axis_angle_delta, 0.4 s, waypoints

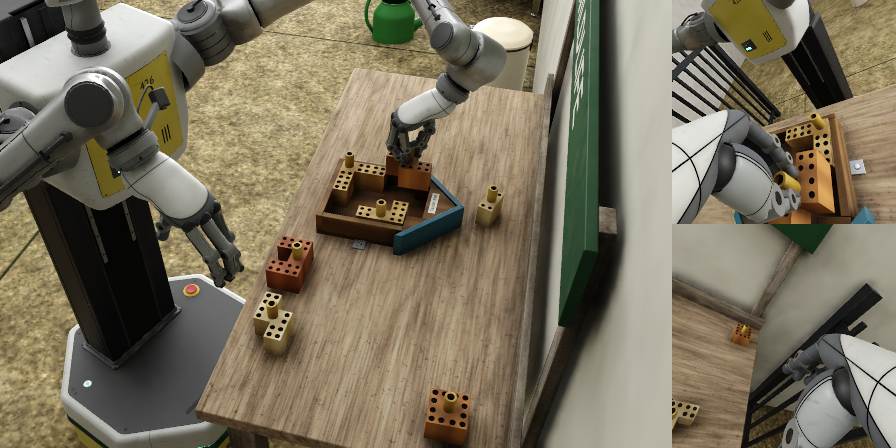R 515 -224 312, 0 0 -100, 100 0 0, 104, tips 9 -10 133, 25 112 135, 7 113 135, -11 113 131. L 536 319 131, 1 0 -100, 68 73 0, 11, tips 16 -37 135, 26 -64 135, 7 -64 136, -11 -40 67. Camera 1049 -650 994, -42 58 -70, 82 58 -1

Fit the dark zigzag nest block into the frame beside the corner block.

right position: 0.0 0.0 0.0
left position: 0.0 -0.1 -0.7; rotation: -0.53 0.85 -0.01 0.6; gripper: 0.0; thumb: 0.2 -1.0 -0.3; index: -0.1 0.5 -0.1; middle: 0.0 0.5 -0.2; ring: 0.0 0.0 0.0
